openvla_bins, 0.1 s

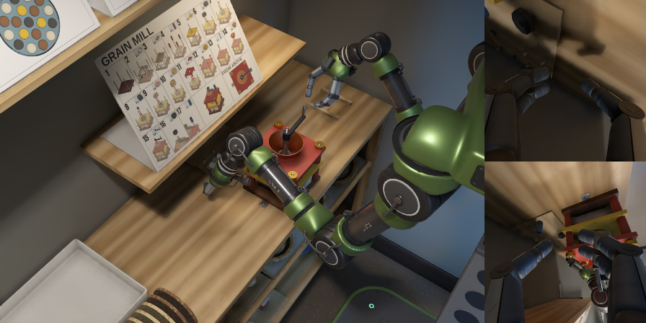R 218 -191 1802, -50 77 39, 55 63 -54, 33, tips 0 -26 145, 12 25 146, -12 25 147. L -89 41 1736, -30 12 95, -40 89 -23, 41, tips 0 30 145, 12 -28 146, -12 -29 146. Base. Camera 1427, 1 -65 -76

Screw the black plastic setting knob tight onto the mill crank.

128 128 128 128 128 128 68 128 128 128 128 128 128 128 128 128 128 123 132 120 135 154 84 128 128 128 128 128 128 128 128 128 128 128 128
